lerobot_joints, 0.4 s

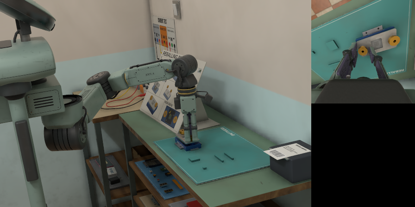R joints -64 97 74 114 -103 -102 147, 655 52 60, 0 0 -100, 32 95 0, 32. Torso joints 572. Camera 111 -1446 638, 26 92 -27, 95 -30 -11
{"j1.pos": -64.4, "j2.pos": 97.2, "j3.pos": 73.9, "j4.pos": 113.8, "j5.pos": -103.2, "j6.pos": -101.6, "j7.pos": 147.2, "grip.pos": 27, "t1.pos": 572.4}

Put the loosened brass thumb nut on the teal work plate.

{"j1.pos": -64.2, "j2.pos": 96.5, "j3.pos": 73.5, "j4.pos": 113.7, "j5.pos": -102.8, "j6.pos": -102.2, "j7.pos": 158.7, "grip.pos": 27, "t1.pos": 572.3}
